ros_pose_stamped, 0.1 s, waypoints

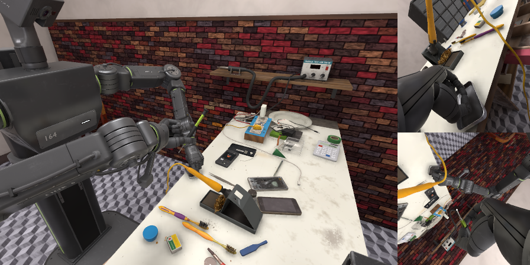R 545 63 301, 62 75 -23, -78 57 -25, 0, tips 15 32 89, 15 52 91, 6 38 53, -8 35 48, -17 33 45. L 441 249 8, 9 -7 -99, -79 60 -12, 0, tips 14 -34 91, 16 -43 91, 6 -37 57, -8 -35 50, -18 -34 45. Camera 762 -319 558, -40 78 -48, 89 46 0
right_pose: {position: {x: 0.5448, y: 0.0631, z: 0.3009}, orientation: {x: -0.425, y: 0.660, z: 0.187, w: 0.590}}
right_gripper: {position: 0.0000}
right_thumb: {thumb_x: 0.0146, thumb_y: 0.0324, thumb_z: 0.0893}
right_index: {index_x: 0.0149, index_y: 0.0516, index_z: 0.0911}
right_middle: {middle_x: 0.0055, middle_y: 0.0378, middle_z: 0.0534}
right_ring: {ring_x: -0.0080, ring_y: 0.0354, ring_z: 0.0480}
right_little: {little_x: -0.0168, little_y: 0.0327, little_z: 0.0450}
left_pose: {position: {x: 0.4407, y: 0.2487, z: 0.0081}, orientation: {x: -0.443, y: 0.895, z: -0.053, w: 0.024}}
left_gripper: {position: 0.0000}
left_thumb: {thumb_x: 0.0144, thumb_y: -0.0336, thumb_z: 0.0907}
left_index: {index_x: 0.0164, index_y: -0.0433, index_z: 0.0912}
left_middle: {middle_x: 0.0056, middle_y: -0.0372, middle_z: 0.0565}
left_ring: {ring_x: -0.0084, ring_y: -0.0347, ring_z: 0.0504}
left_little: {little_x: -0.0184, little_y: -0.0342, little_z: 0.0451}

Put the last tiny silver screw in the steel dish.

right_pose: {position: {x: 0.5451, y: 0.0625, z: 0.3011}, orientation: {x: -0.425, y: 0.660, z: 0.188, w: 0.590}}
right_gripper: {position: 0.0003}
right_thumb: {thumb_x: 0.0149, thumb_y: 0.0357, thumb_z: 0.0880}
right_index: {index_x: 0.0155, index_y: 0.0476, index_z: 0.0895}
right_middle: {middle_x: 0.0055, middle_y: 0.0378, middle_z: 0.0533}
right_ring: {ring_x: -0.0082, ring_y: 0.0347, ring_z: 0.0485}
right_little: {little_x: -0.0166, little_y: 0.0331, little_z: 0.0450}
left_pose: {position: {x: 0.4407, y: 0.2485, z: 0.0023}, orientation: {x: -0.442, y: 0.895, z: -0.053, w: 0.024}}
left_thumb: {thumb_x: 0.0147, thumb_y: -0.0356, thumb_z: 0.0896}
left_index: {index_x: 0.0167, index_y: -0.0413, index_z: 0.0901}
left_middle: {middle_x: 0.0055, middle_y: -0.0373, middle_z: 0.0559}
left_ring: {ring_x: -0.0085, ring_y: -0.0347, ring_z: 0.0506}
left_little: {little_x: -0.0174, little_y: -0.0345, little_z: 0.0447}
